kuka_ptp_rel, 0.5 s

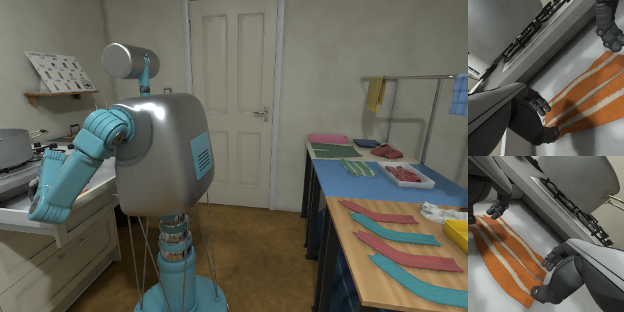R joints 65 26 -76 108 27 -86 72, 505 -64 853, -2 0 -100, 100 5 -2, 44, tips 15 17 124, 21 76 126, 4 76 125. L joints 40 20 -44 106 10 -89 48, 523 120 829, -2 0 -100, -100 -5 2, 34, tips 15 -24 124, 21 -72 125, 4 -74 125. Torso joints 280. Base. Camera -470 887 1322, 22 -93 -29, -97 -23 0

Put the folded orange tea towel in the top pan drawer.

R: GRIP(44.0)
L: PTP_REL {A1 -2.07, A2 -0.55, A3 -0.92, A4 -5.71, A5 -2.08, A6 6.82, A7 0.20}
L: GRIP(40.1)
